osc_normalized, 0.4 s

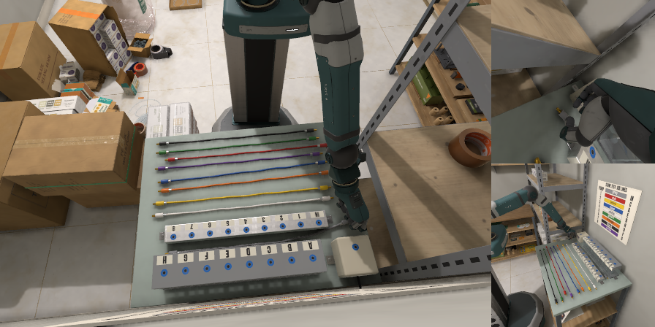R 676 264 32, 7 -3 -100, 89 45 5, 13, tips 17 28 106, 17 67 107, 6 44 74. Base. Camera 884 -10 827, -44 -3 -90, -1 100 -3

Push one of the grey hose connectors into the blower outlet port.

[0.029, 0.010, -0.161, -0.017, 0.007, 0.018, 0.72, 0.000, 0.000, 0.000, 0.000, 0.000, 0.000, 0.000, 0.000, 0.000, 0.000, 0.000, 0.000]
